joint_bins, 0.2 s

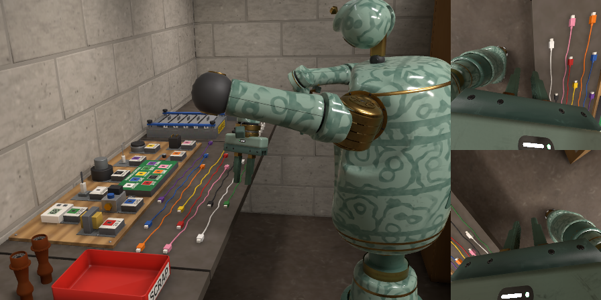R joints 87 73 -82 128 129 -132 16, 358 -366 155, -3 -25 -97, -100 8 1, 23. L joints 114 33 -111 124 129 -106 30, 365 166 159, 2 26 -97, 100 -3 1, 23. Torso joints 364. Base. Camera -173 1271 641, 45 -84 -31, -89 -46 -4

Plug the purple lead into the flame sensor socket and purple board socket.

128 128 128 129 129 128 129 54 128 129 128 129 128 128 128 54 128 139 121 130
